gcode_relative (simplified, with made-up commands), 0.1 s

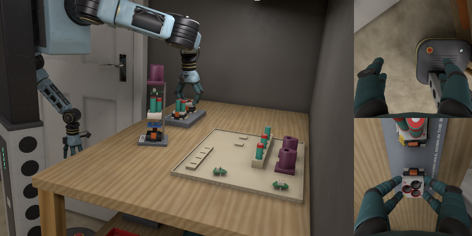R 527 -181 930, 8 -2 -100, -47 88 -5, 39, tips 19 -28 130, 19 28 131, -19 27 131, -19 -28 131. L 182 249 588, 0 0 -100, 0 -100 0, 112, tips 19 66 131, 19 -66 131, -19 -66 131, -19 66 131. Base. Camera -372 -1151 1224, 63 73 -27, 77 -64 5

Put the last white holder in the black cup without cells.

T1 G91 G1 X-1.1 Y0.2 Z-0.3 A0.0 B0.0 C0.0 S25.0
